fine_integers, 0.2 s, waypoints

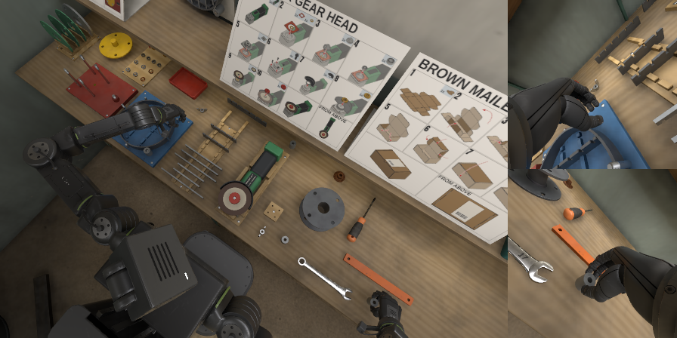R 331 -552 53, 0 0 -100, 100 8 0, 17, tips 13 24 104, 21 54 105, 5 53 105, -8 36 47, -18 35 42. L 474 375 73, 5 1 -100, -100 4 -5, 15, tips 13 -26 105, 19 -53 105, 6 -53 105, -8 -34 55, -18 -33 50. Base. Camera 190 -158 1013, 29 18 -94, 57 -82 2
33079,-55211,5274,-21341,-23048,-7,1700,1269,2388,10416,2053,5431,10485,491,5264,10472,-814,3593,4670,-1848,3537,4233,47420,37493,7258,-21450,22288,-401,1496,1276,-2573,10454,1935,-5333,10486,561,-5327,10504,-821,-3402,5507,-1807,-3286,5033,0,0,0

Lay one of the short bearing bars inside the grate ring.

33072,-55181,5324,-21333,-23045,-26,230,1392,4467,9712,1888,4471,10191,456,4197,9948,-821,3607,4654,-1822,3540,4228,48641,30410,7218,-21744,22388,-245,1522,1282,-2551,10430,1937,-5326,10487,552,-5377,10489,-822,-3404,5524,-1788,-3288,5039,0,0,0
